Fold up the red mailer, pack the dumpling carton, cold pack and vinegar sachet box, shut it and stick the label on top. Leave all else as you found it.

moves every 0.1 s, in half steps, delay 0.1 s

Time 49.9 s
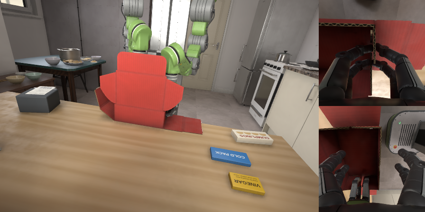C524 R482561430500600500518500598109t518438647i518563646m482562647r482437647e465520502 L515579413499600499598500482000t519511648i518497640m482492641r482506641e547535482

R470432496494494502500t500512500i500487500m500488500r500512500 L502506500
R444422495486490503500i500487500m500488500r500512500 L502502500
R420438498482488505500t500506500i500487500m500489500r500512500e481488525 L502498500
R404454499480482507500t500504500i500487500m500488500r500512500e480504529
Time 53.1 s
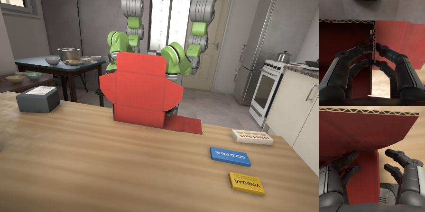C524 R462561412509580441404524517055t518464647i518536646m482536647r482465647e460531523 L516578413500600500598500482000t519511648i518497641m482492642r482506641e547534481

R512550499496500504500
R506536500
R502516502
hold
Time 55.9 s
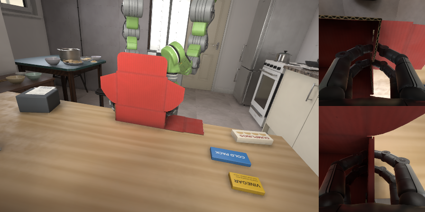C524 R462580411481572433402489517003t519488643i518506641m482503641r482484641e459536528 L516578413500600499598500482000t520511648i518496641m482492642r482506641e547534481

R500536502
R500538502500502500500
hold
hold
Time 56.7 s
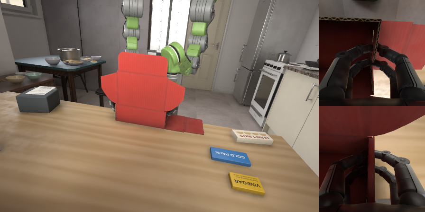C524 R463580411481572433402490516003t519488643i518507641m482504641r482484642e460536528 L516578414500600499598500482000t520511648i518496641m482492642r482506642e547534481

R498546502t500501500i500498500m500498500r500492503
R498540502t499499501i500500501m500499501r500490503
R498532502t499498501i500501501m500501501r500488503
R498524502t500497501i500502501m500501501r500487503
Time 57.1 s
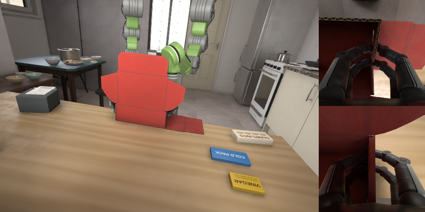C524 R463581411482573434402490516007t519486644i518509643m482506643r482482643e460536527 L516578414500600500598500482000t520511648i518496641m482492642r482506642e547534481

R498522502t500503500i500497500m500497500r500491502
Rt500503500i500498500r500491503
Rm500498500r500491503
Ri500498500m500497500r500492503
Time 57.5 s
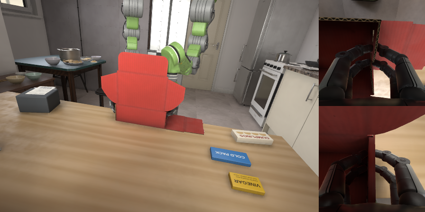C524 R463581411482573434402490516007t518486645i518509644m482506644r482481643e460536528 L516578414500600500598500482000t520511648i518496641m482492642r482506642e547534481

Rt500505499i500494499m500494498r500496502 Lt499498499i500507497m500509496r500491496
Rt500514495i500482492m500481491r500509498 Lt500499500i500502499m500503499r500497499
Rt500524488i500469481m500469480r500523491 Lt501500500i500499500m500499500r500501500
Rt500527484i500465475m500465474r500529486 Lt500500499i500498500m500499500r500501500
Rt500527484 Lt500501499i500498500m500498500r500502500
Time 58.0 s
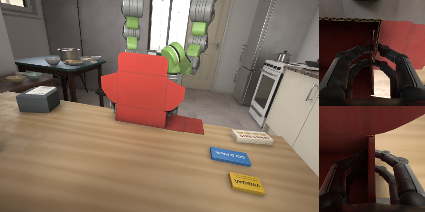C524 R463581411482573434402490516004t519487645i518507644m482504644r482484642e460536528 L516578414500600500598500482000t520512648i518496641m482491642r482507642e547534481

Lt500502499i500498500m500498500r500502500
R498520502 Lt500507500i500493502m500493501r500507501
Lt499512500i500484504m500485503r500515503
Lt499516499i500478504m500479503r500521503
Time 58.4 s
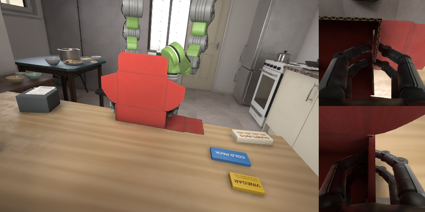C524 R463581411482573435402490516003t519488645i518507644m482504644r482485642e460536528 L516578413500600500598500482011t520517647i518491642m482486643r482512643e547534481

Lt499517499i500475503m500477503r500524503
Li500483502m500485502r500516502
Lt500505500i500491501m500493501r500507501
Lt500501500m500499500r500501500
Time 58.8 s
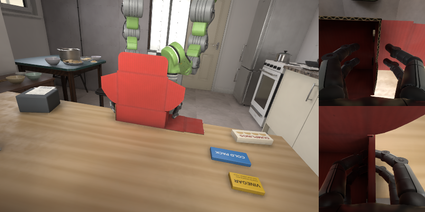C524 R463581411482573435402490516003t519488645i518507644m482504644r482485642e460536528 L516578413500600500598500482054t519536647i518466646m482463647r482536646e547534481

Lm500501500
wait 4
L500494498
R498520502494502504500 L500464498
R498520502494502508500 L502430500
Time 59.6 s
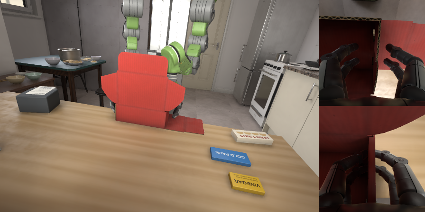C524 R463581411482573435402490516003t519488645i518507644m482504644r482485642e460536528 L516577413500600500598500482056t519536647i518464646m482464647r482536646e547534481

R498520502495502510500e498508508 L514414503500500504500e504448498
R498520502495502510500 L532420506503500510500
L567446510505500520500
L597476517507500528500
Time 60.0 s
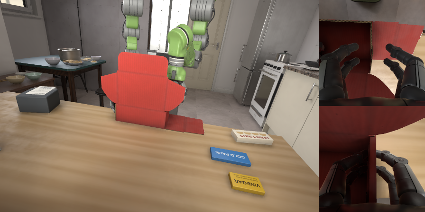C524 R463581411479573435402486515003t519488645i518507644m482503644r482484642e460536527 L520561414495600500598505482056t519536647i518464646m482464647r482536646e548526481

L611496520508500534500
L613508520508500534500
L607528516508500530500
L599546515505500526500
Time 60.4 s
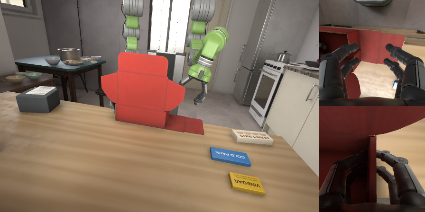C524 R463581411479573435402486515003t519488645i518507644m482503644r482484642e460536527 L542560418472596504594528483056t519536647i518464646m482464647r482536646e557525488

L585562513505500520500
L569570510503500514500
L540574506502500508500
L516566501
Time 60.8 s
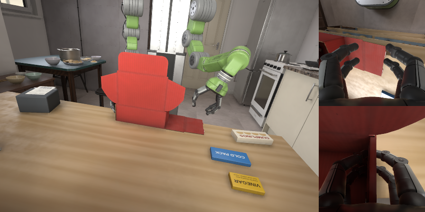C524 R463581411479573435402486515003t519488645i518507644m482503644r482484642e460536527 L558573421459591507589542483056t519536647i518464646m482464647r482536646e561528489

L504542500
hold
hold
L498500500
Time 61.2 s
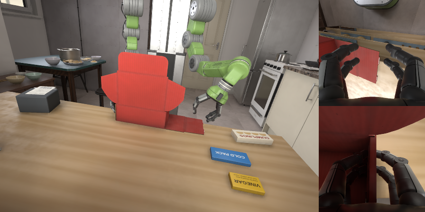C524 R463581411479573435402486515003t519488645i518507644m482503644r482484642e460536527 L559580421458591507589542484056t519536647i518464646m482464647r482536646e562532489

L498504500
L494520500
L486532501500502500500
L470526504
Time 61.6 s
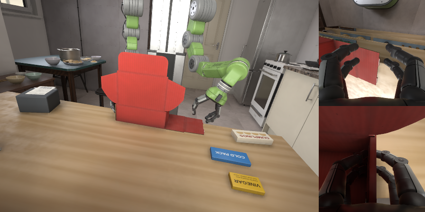C524 R463581411479573435402486515003t519488645i518507644m482503644r482484642e460536527 L558582421458591508589542484056t519536647i518464646m482464647r482536646e562533490

L458506506
L460480508500500496500
L468456506498500492500
L472434505497506490500
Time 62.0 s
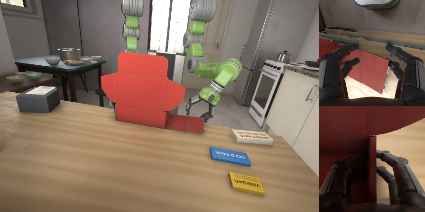C524 R463581411479573435402486515003t519488645i518507644m482503644r482484642e460536527 L551582423460592507590540483056t519536647i518464646m482464647r482537646e560534492

L472422505497512488500
L462416504497514486500
L450418501497514486500r500498501
L434424496497510486500
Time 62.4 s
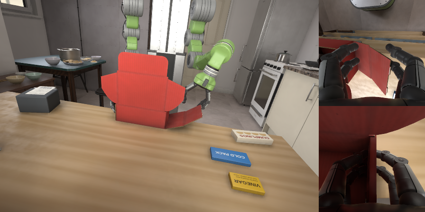C524 R463581411479573435402486515003t519488645i518507644m482503644r482484642e460536527 L544566424470595507592531475056t519536647i518464646m482464647r482538646e558528493

L421432490497504488500r500497500
L411446487497502488500r500496500
Re496508508 L407458487497500490500r500496499e479454477
L405472493500492494500
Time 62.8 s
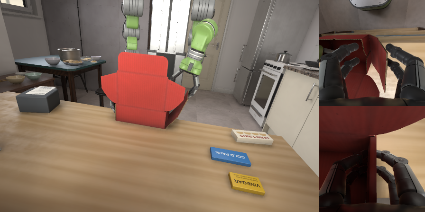C524 R463581411479573435402486515003t519488645i518507644m482503644r482484642e460536527 L528553422480598506594521472056t519536647i518464646m482464647r482537647e555520490

L408484499498486496500r500497499e475492481
L416500502498486498500e477508485
L424510506498488498500e480504493
L434524510
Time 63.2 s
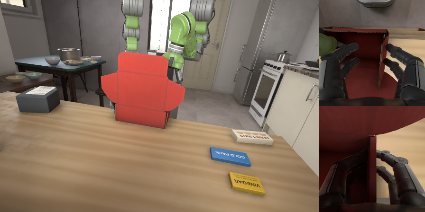C524 R463581411479573435402486516003t519488645i518507644m482503644r482484642e460537527 L510551422483598504596517480056t519536647i518464646m482464647r482535646e550517486

L444536509
L458548508r500498500
L470554506
L484558503
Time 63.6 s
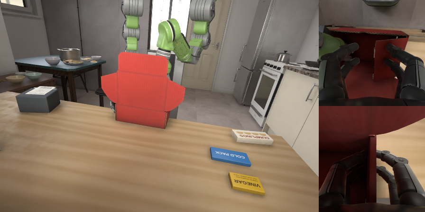C524 R463581411479573435402486515003t519488645i518507644m482503644r482484642e460537527 L499559424484599503597517481056t519536647i518464646m482464647r482537646e546521485

L498546498r500497500
L518500495r500499500
L534450490500500504500r500501500
L543424488500506504500
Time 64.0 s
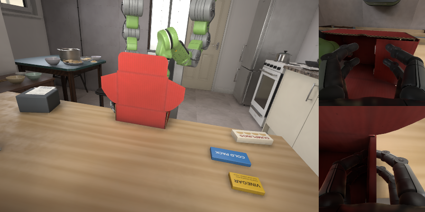C524 R463581411479573435402486515003t519488645i518507644m482503644r482484642e460537527 L500563424483598503597517481055t519536646i518464646m482464647r482535646e547525486

L545422488498516502500
L547434485492538496500
L547452485487562491500
L543470486483574487500e504468500
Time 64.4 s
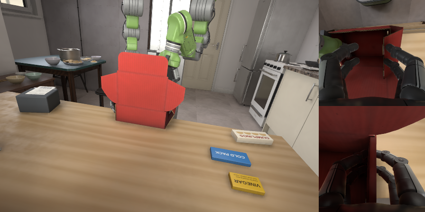C524 R463581411479573435402486515003t519488645i518507644m482503644r482484642e460537527 L510548421483599502592516463055t519536647i518464646m482464647r482536646e549516485

Re498500506 L539480488483578487500e502490502
L537486488481578487500e504504504
L535488488481578485500e505502510
L536492490481578485500e507504516
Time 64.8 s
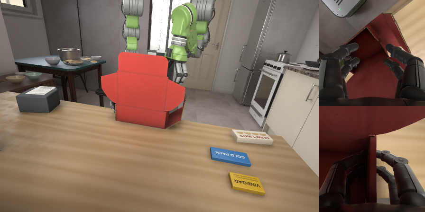C524 R463581411479573435402486515003t519488645i518507644m482503644r482484642e460537527 L518544419491600496559502420055t519536647i518464646m482464647r482536646e550512486

L535490488481576485500e509504518
Re496506508 L537492486481576485500e509514516
L535494484481576485500e509516516
Re498496506 L537496482481576485500e511518515
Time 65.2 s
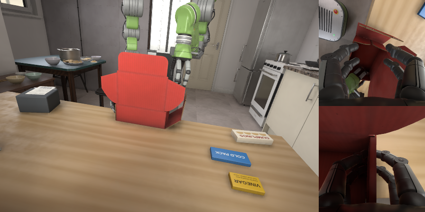C524 R463581411479573435402486516003t519488645i518507644m482503644r482484642e460537527 L525542416497599485508486401055t519536647i518464646m482464647r482536646e552514489

L537498482481576485500e511518521
Re496500508 L539498480479576485500e513516521
L539502478479576483500
L539502474479576483500
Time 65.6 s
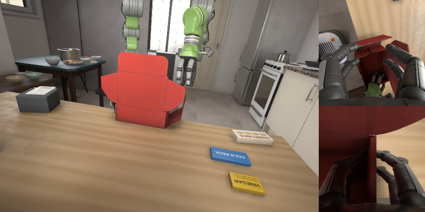C524 R463581411479573435402486515003t519488645i518507644m482503644r482484642e460536527 L533542412496596473455474415055t519536647i518464646m482464647r482536646e554517493

L540506470479576483500
L540508468477574483500
L538508468477570483500
L527508479483548489500
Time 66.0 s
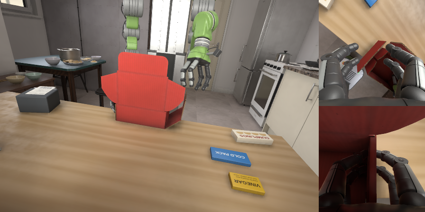C524 R463581411479573435402486515003t519488645i518507644m482503644r482484642e460536527 L541543406490592463415472455056t519536647i518464646m482464647r482536646e556520496

hold
L502502498
hold
hold
Re496504508 Le500508494
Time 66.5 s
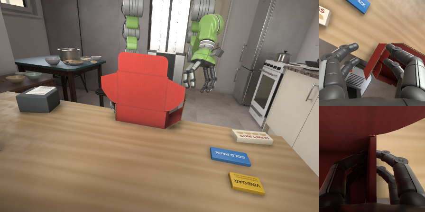C524 R463581411479573435402486515003t519488645i518507644m482503644r482484642e460536527 L543543404487590459409473469056t519536647i518464646m482464647r482536646e557521498

hold
hold
hold
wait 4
L513506473492530492500
